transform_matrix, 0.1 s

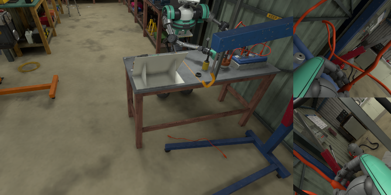R 753 97 972, 38 92 -6, 92 -38 0, 10, tips 16 30 125, 25 55 126, 7 54 126, -10 43 56, -22 42 51. L 718 305 975, 77 -60 -21, -61 -79 0, 9, tips 13 -33 124, 23 -57 125, 7 -57 126, -10 -43 56, -22 -42 51. Base. Camera 1926 -955 1679, -73 21 -66, 26 97 3
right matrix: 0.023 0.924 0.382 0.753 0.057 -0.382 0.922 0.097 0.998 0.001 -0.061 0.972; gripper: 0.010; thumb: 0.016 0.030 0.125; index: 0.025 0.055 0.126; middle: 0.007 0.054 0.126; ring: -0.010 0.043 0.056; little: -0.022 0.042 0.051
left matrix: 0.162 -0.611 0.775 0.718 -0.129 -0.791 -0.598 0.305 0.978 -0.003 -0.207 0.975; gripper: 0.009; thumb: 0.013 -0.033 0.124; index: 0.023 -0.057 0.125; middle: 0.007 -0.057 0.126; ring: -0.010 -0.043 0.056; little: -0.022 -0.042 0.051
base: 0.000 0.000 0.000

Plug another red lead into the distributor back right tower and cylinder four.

right matrix: 0.016 0.924 0.381 0.754 0.056 -0.382 0.923 0.098 0.998 0.007 -0.058 0.968; gripper: 0.000; thumb: 0.019 0.056 0.115; index: 0.021 0.043 0.121; middle: 0.005 0.042 0.119; ring: -0.010 0.042 0.056; little: -0.021 0.042 0.051
left matrix: 0.155 -0.611 0.776 0.718 -0.129 -0.791 -0.598 0.305 0.979 -0.007 -0.202 0.971; gripper: 0.000; thumb: 0.013 -0.048 0.119; index: 0.022 -0.049 0.122; middle: 0.006 -0.049 0.122; little: -0.021 -0.042 0.051
